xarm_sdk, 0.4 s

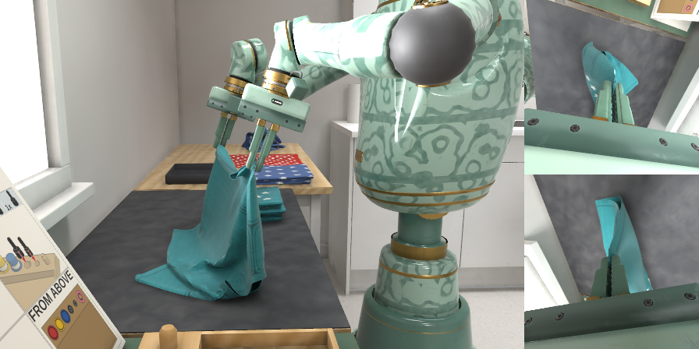R 461 -53 1030, 34 9 -94, -93 -12 -34, 3. L 389 263 1039, 34 8 -94, 94 -4 33, 4. Base. Camera 415 1065 1180, -5 -98 -20, -100 5 -1
right.set_servo_cartesian([460.7, -52.7, 1030.1, -159.8, 2.3, -81.6])
right.set_gripper_position(26)
left.set_servo_cartesian([389.1, 263.0, 1039.2, 160.5, -4.9, 89.4])
left.set_gripper_position(31)
base.move(0.0, 0.0, 0.0)

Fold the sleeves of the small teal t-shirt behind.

right.set_servo_cartesian([501.2, -38.7, 1077.6, -156.2, 2.3, -81.0])
right.set_gripper_position(2)
left.set_servo_cartesian([429.2, 276.2, 1082.2, 156.8, -5.7, 90.6])
left.set_gripper_position(5)
